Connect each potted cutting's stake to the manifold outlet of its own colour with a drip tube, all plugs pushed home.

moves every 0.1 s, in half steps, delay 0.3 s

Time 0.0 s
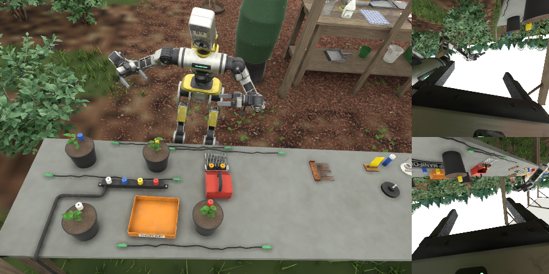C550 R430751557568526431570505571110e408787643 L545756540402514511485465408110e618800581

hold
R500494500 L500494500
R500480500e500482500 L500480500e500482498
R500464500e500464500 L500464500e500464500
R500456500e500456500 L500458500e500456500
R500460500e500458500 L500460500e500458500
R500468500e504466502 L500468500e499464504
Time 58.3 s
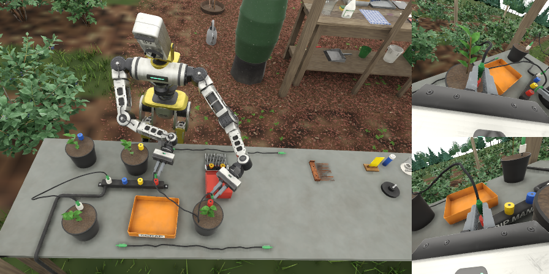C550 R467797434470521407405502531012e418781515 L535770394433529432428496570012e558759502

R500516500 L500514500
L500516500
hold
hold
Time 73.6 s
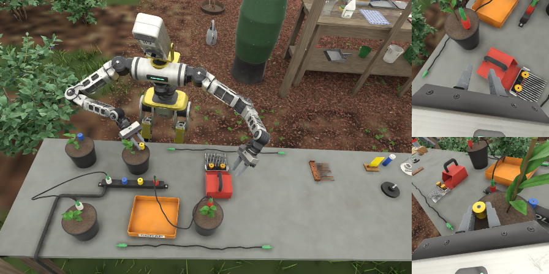C550 R448784469567548444434503425025e348761534 L564771428454579460464524590036e578746519

R522484517496474501500e501458478
R522488515494474501500
R524492515494472501500
R523492513494472501500
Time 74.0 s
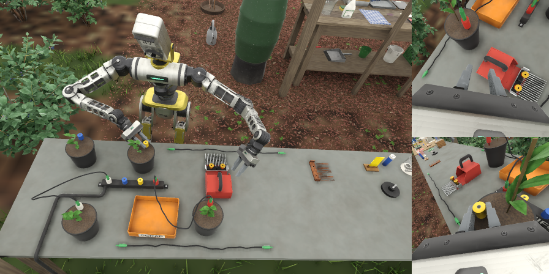C550 R453783472577548457450503413025e348755530 L564771428454579460464524590036e578747519

R521492513494472501500
R521492513494472501500
R523494513492472499500
R523494513492474499500
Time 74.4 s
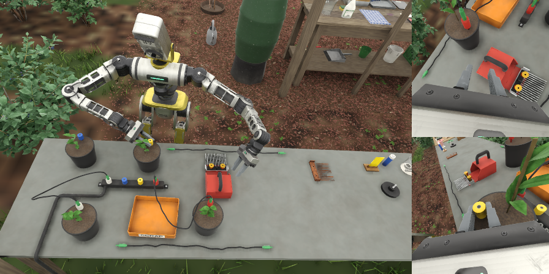C550 R458782475583548472467503406025e350749525 L564771428454579460464524590036e578747519

R521494513494474499500
R517494508494478499500
R511498506492486499500
R506500503494492499500
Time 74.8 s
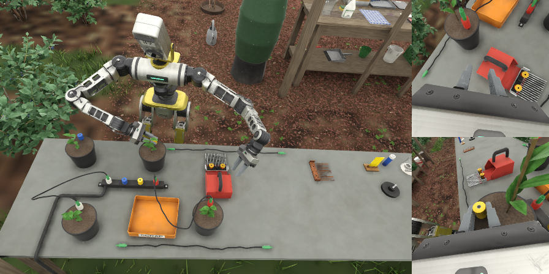C550 R464783479588548493491501400025e354753522 L564771428454579460464524590036e578747519

R502502502e504502497
R500502502
R498500500
R496496499496500498500
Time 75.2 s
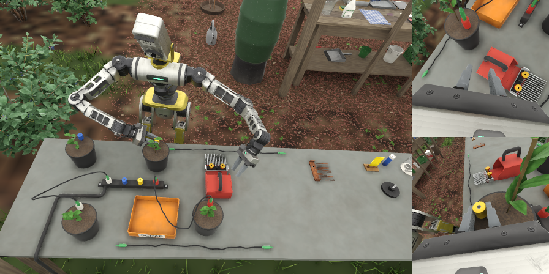C550 R467784480588548502502500400025e358756519 L564771428454579460464524590036e578747519

R498496500
hold
hold
R500502500500500500521
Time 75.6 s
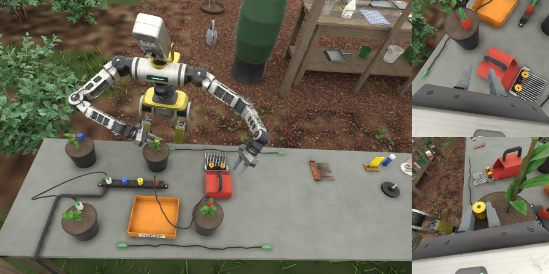C550 R467784480588547501502500400025e358757519 L564771428454579460464524590036e578747518

hold
hold
hold
R498502502
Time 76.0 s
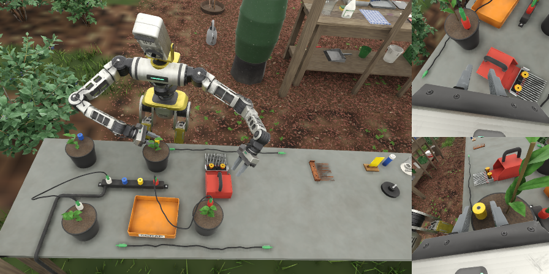C550 R467784479588547501501500400046e358756519 L564771428454579460464524590036e578747518

R492500501
R482500502
R463500507499500504500 L502500502500502498500
R444502515497502508500e461482533 L505500507501502494500
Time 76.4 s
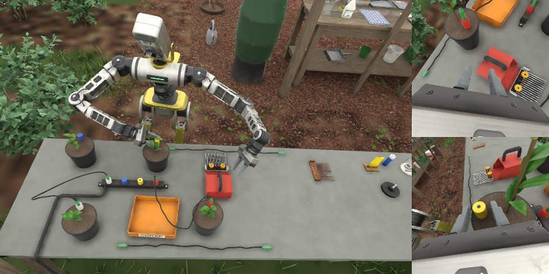C550 R467784480588547501501500400046e358757519 L564771428454579460464524590036e578747518

R430512529492504515500e448466546 L509502511503504490500
R424524545489504523500 L514504516504508484500
R427532549486504528500 L520506517505510480500
R436538546484506532500 L524508517507512479500
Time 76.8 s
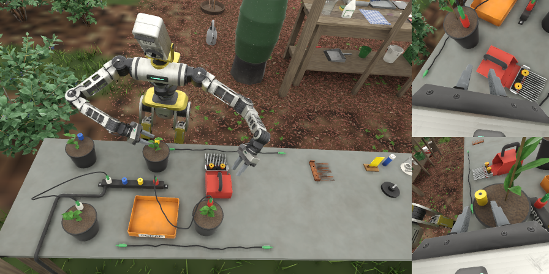C550 R457785482586551499500498400046e353755524 L564771429456581461466525591036e578746519

R444542539485506534500 L526512514507512479500
R451544532485506534500 L529514510507512479500
R461548523483506534500 L533516508507512477500
R470550514484506532490 L536516505507512477500
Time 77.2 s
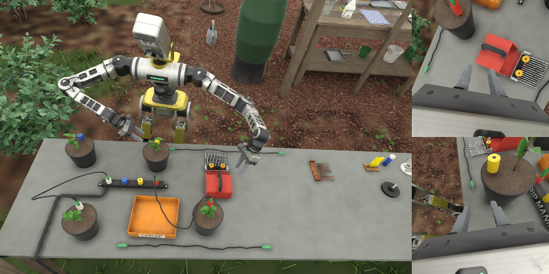C550 R441792492572568489498486401046e342747536 L569773432465588468477525594036e578745519

R479550507486506532500 L536520501507512479500
R488546500486506530500 L534520498505510480500
R494534497489506521500 L529514498504508486500
R497522496492504513500 L518508498503506490500
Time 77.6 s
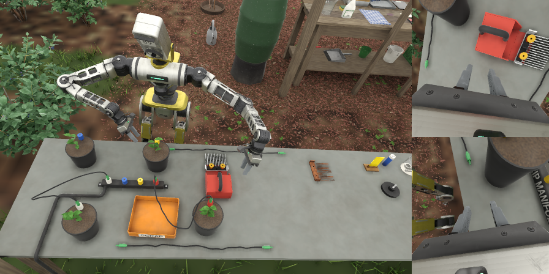C550 R433803497553582477498474403036e340746540 L576777434478595476491523597036e577744517

L508504499
R500502498
R500500500500500502500 L500500500
hold
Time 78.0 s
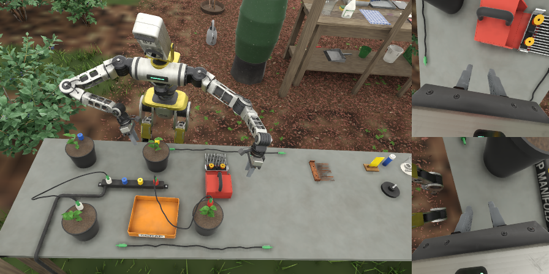C550 R432810497539587469499467406036e343750536 L582780434486597480498520598036e575743514

hold
B499500501
B495500511
B487500528
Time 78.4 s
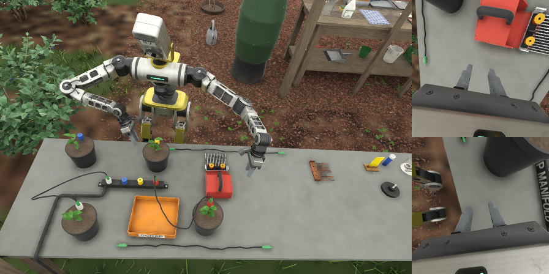C550 R432810496539587469499467406036e343750536 L582780434486597479498520598036e575743514

R502498500 L503500504 B480499545
R504498502 L505498505 B475499554
L502498502 B475499555
B479499547
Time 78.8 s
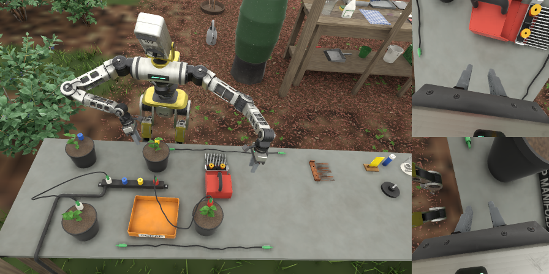C550 R437810498540587471504467406036e345750533 L590780444488597479493520598036e578743521

B486499533
B494500514
R498502498 L497502494
hold
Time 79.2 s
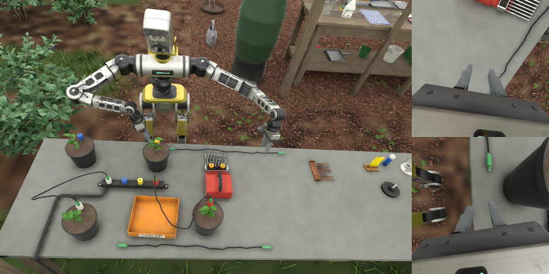C550 R450810506544587478519467408036e354750525 L610780476491597477477521595036e586743551

hold
L500498502
hold
hold
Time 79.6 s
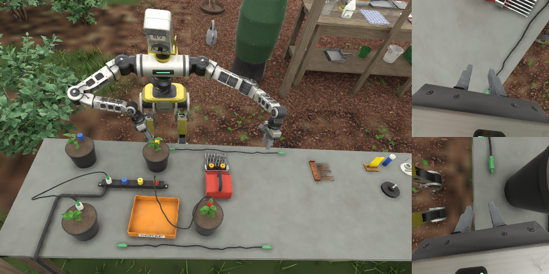C550 R451810506545587478520467408036e356750524 L611780478491597477476521595036e587743555

R510502499501502504500 L509506507502502496500
R524506501502504512500 L522514515503502492500
R542510499505508521500 L541524524506504485500
R555510499509512527500 L554532531509506479500
R559510498510512532500 L560538536511506477500
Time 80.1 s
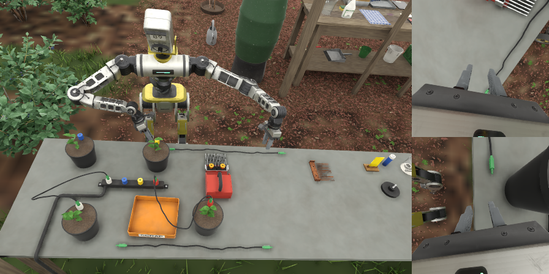C550 R452810506543587478520467408036e357751523 L611780479492597478477520595036e587743555

R557508495509514536500 L562540538511506475500
R553502493509514536500 L562538536512506473500
R550498490510512534500 L558540532512508473500
R544496486508512533500 L557540530511506475500
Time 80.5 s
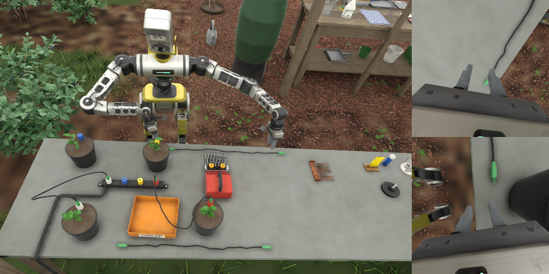C550 R463813506524595481518477405036e378754509 L622787485505598484483517597036e588744558

R540494485508514533500 L555540527511506475500
R535488482510514534500 L551540525511506475500
R529486480510512534500 L548538522511506475500
R523486479508512529500 L542534518511506477500
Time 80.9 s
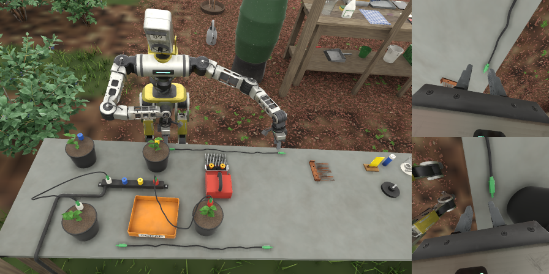C550 R473813504499599487514487402036e405753502 L634794492522597491491512599036e589746561

R517486478507510525500e569472509 L534530515509506481500
R510488483504506519500e554468507 L525522511506504487500
R506490489500504512500e531480506 L515514508503502490500
R503496494e514492504 L506506503
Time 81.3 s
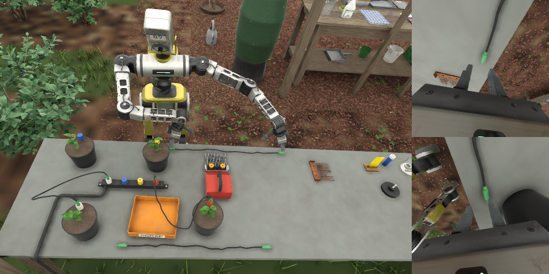C550 R480810500470595496505498400036e425750503 L646804497541591498497503600036e588748561

Re504496501
hold
L500500500
R500502500
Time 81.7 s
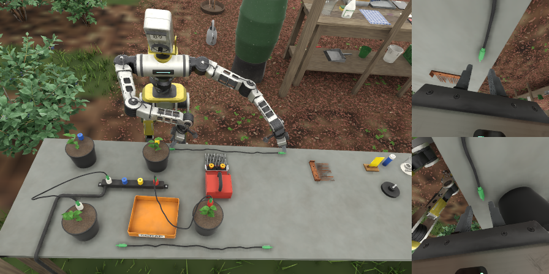C550 R482808497460592499501500400036e433745504 L650807499548588500500500600036e588750561

R498510498 L500510500
R499520496502498500500 L498522498502500500500
R499534496502496500500 L496536498
R499544496500496500500 L496544498
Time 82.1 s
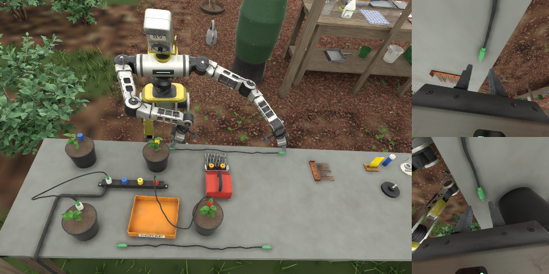C550 R482808497461592499502500400036e433745504 L650808499548588500500501600036e588750561

R499540496 L498540500
R500532498500498498500 L498532498
R500522498 L500520500
R498512500 L500512500
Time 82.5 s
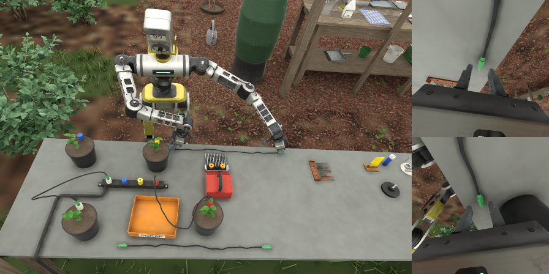C550 R482816496460592499504501400036e433749505 L650816499548588501500500600036e587753559

R500504500
hold
hold
R500500500500500500464 L500500500500500500464
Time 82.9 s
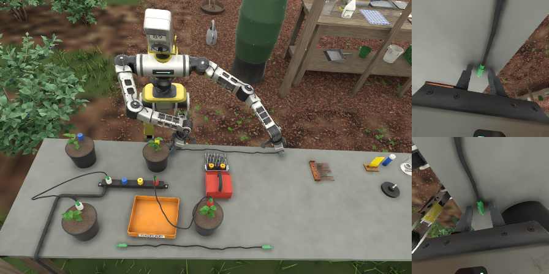C550 R482820496461592499505501400036e434751506 L650820499548588500500500600036e585755557

hold
hold
hold
R500498500
R500492500 L500494500
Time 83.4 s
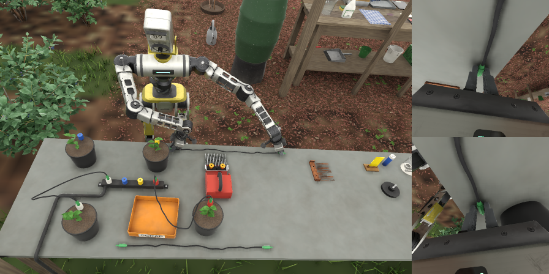C550 R482820496461592499505501400012e434751506 L650820499548588500500500600012e585755557

R500482500 L496486499
R504466499499500496500 L484474496498498504500
R510448497498502488500 L469464490495494509500
R517430496499502480500 L446458481492490517500
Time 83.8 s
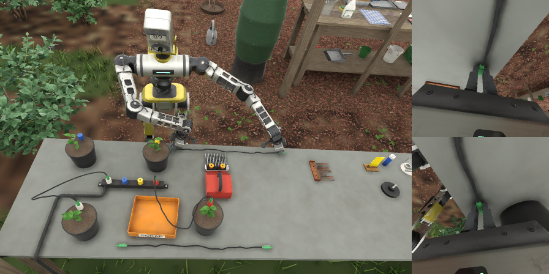C550 R482819496461592499505501400012e434751506 L649819499548588501500500600012e585755557

R521418491497504473500e464458483 L425456474489488523500
R524414487496504469500e458458484 L409460472488486527500
R524416485496504465500e455464486 L399464471486484528500e509482509
R521418481497506463500 L395464470486484530500e507486509
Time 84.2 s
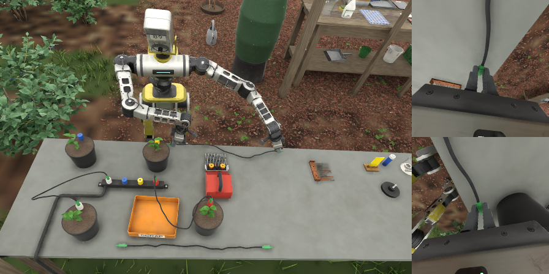C550 R484806495472596498503498400012e429746503 L640811495540592498494504600012e587752561

R517422476497506463500 L395464472486484530500
R512426471497504463500 L393466472486482530500
R506430467497504463500 L392466474486482530500
R503434464495506463500 L392466476486484530500
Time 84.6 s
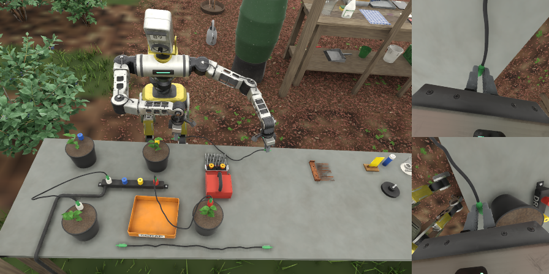C550 R489787491499600495498495400012e420738500 L618802489520598492481512597012e589748563

R499438462495506463500 L392468478486484530500
R494440457497504463500 L392468480486484530500
R490444454497504463500 L392468480486484530500
R484448452495504463500 L391468482486484530500
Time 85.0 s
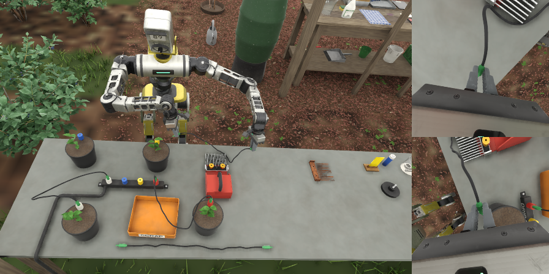C550 R491772484526596491493493401012e408735499 L594795484499598482465516592012e590748565

R480452449495506463500e448512509 L389468484486484530500
R475454444497506463500 L389468486486484530500
R472458440497504463500 L391468486486484530500
R468462437495504463500 L391470488486484528500
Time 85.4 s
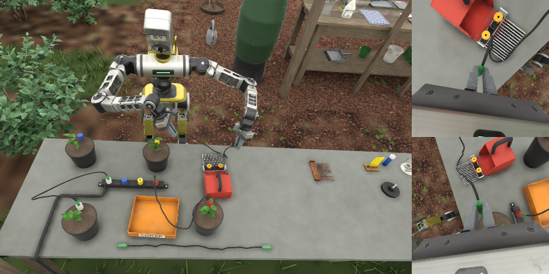C550 R488760473551585487488493401012e397738500 L570788480481594471450516585012e590749566

R464468435494506465500 L390470490486484528500e498506498
R458480436496508467500 L390470494486486528500
R451492439498508471500 L392470496486490526500
R447512445497510477500 L393470500489496523500
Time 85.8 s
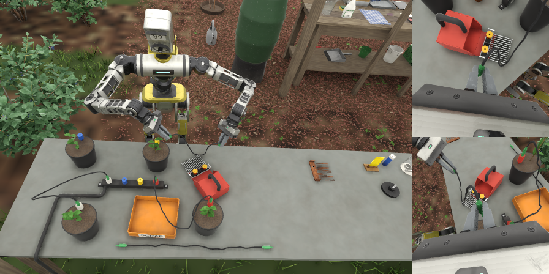C550 R481751460572567483482494402012e387742503 L545781477466584458436512576012e589751566

R444532450496512481500 L393470504491502519500
R443552458498516488500 L390472506492508517500
R442566462499518492500 L390476508492514515500
R444572466501518494500e468532530 L390478508492516515500
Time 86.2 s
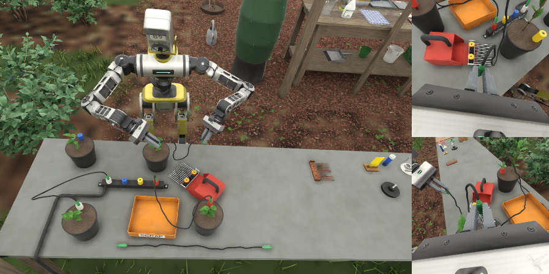C550 R470751447582552476475495403012e380750507 L521774476454572449430506572012e587755562

R448576469501520494500e472530529 L390478508492516515500
R451578471499522494500 L390480508492518517500
R457578474499524494500 L392484506491518519500
R467574478499524492500 L401488503492516517500
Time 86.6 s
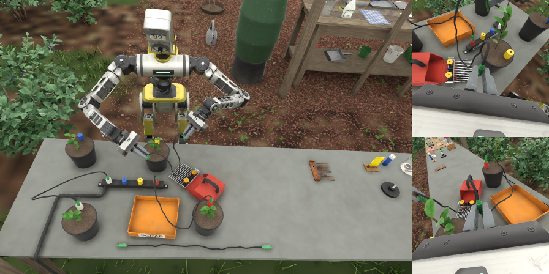C550 R458766438582546465462497408012e373758513 L497769478441563450437503578012e580761552

R474570483499522492500 L413492503494514515500
R483558488499518494500 L434496499495510509500
R493542493501512496500 L454500498497506506500
R498528498500508498500 L472500500
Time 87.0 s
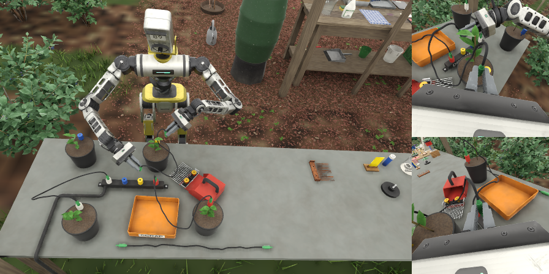C550 R449783433576541450446499416012e369766520 L474766479427552455448501585012e569768541

R500516500 L484502500
R500508500
R500502500 L498500500
hold
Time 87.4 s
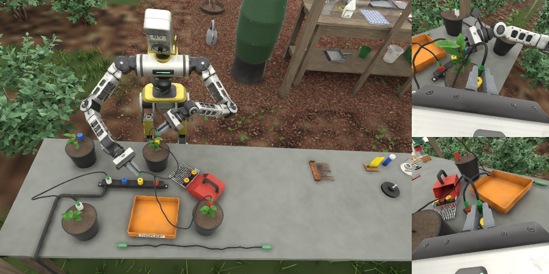C550 R447791432573539444439501421012e369771524 L464766479424548457451500587012e562771537

hold
hold
R504514501495500493500 L502514502
R504526501488500486500 L501526506500500502500
R502528502486500482500 L501528504
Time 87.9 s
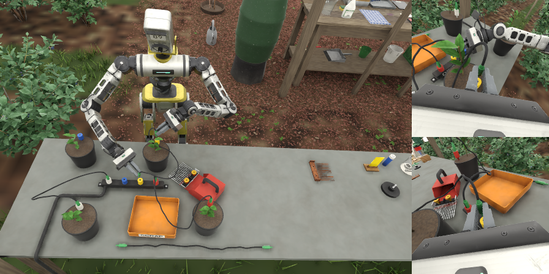C550 R447792432573539444439501421012e369772524 L464766479424548457451500587012e561771536

R498522504488500484500 L502524502
R498518502491500491500 L500520500
R498516500 L500516500
R500512500 L500514500
